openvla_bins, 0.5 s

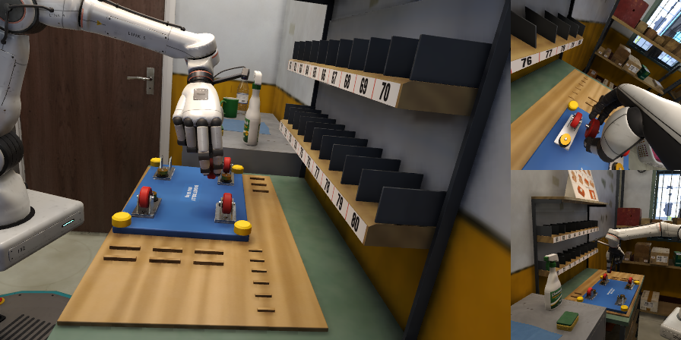R -105 -14 873, 1 95 32, 8 32 -94, 39, tips 21 35 176, 35 96 178, 8 95 177, -14 61 80, -31 59 72. Base. Camera 423, 12 -94 -31

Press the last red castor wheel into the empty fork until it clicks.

66 98 217 127 128 127 46 128 128 128 128 128 128 128 128 128 128 128 128 128 128 128 128 128 128
